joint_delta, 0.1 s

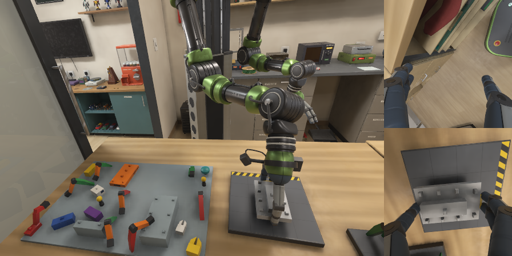R joints -1 16 80 -26 -67 -137, 616 -255 906, -3 1 -100, -78 62 3, 112, tips 0 -60 146, 12 69 146, -12 69 147. L joints 0 -25 117 0 -107 0, 330 221 868, 42 0 -91, -91 0 -42, 126, tips 0 75 145, 12 -74 147, -12 -74 147. Torso joints 743. Base. Camera 841 -559 1312, -80 35 -48, 44 89 -8

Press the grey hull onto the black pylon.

R500500487498511506485t500543497i500462503m500464504 B500500500
